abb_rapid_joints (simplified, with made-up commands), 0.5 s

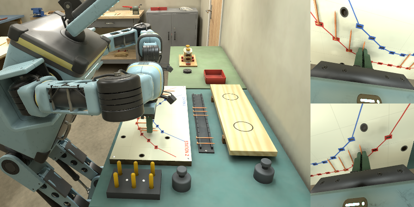R joints 134 30 -105 123 -84 77 -90, 393 -90 887, 0 0 -100, 1 -100 0, 3. L joints 126 50 -97 133 92 -86 82, 376 189 887, 0 0 -100, 0 -100 0, 3. Torso joints 366. Base. Camera 492 -904 1406, -8 89 -45, 100 8 -2
T_ROB_R: MoveAbsJ [133.7,29.7,-104.7,122.6,-83.8,76.9,-89.8], v10, fine, tool0;
T_ROB_R: g_MoveTo 2.6;
T_ROB_L: MoveAbsJ [126.2,50.1,-97.2,132.8,91.5,-85.8,82.3], v10, fine, tool0;
T_ROB_L: g_MoveTo 2.6;
Set_torso [365.5];
Set_base [0.0,0.0,0.0];

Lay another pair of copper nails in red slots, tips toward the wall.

T_ROB_R: MoveAbsJ [132.2,29.4,-105.7,122.7,-85.8,76.1,-89.2], v30, fine, tool0;
T_ROB_R: g_MoveTo 0.0;
T_ROB_L: MoveAbsJ [124.6,50.1,-98.1,132.5,89.2,-84.9,82.2], v30, fine, tool0;
T_ROB_L: g_MoveTo 0.0;
Set_base [0.0,-0.1,0.0];
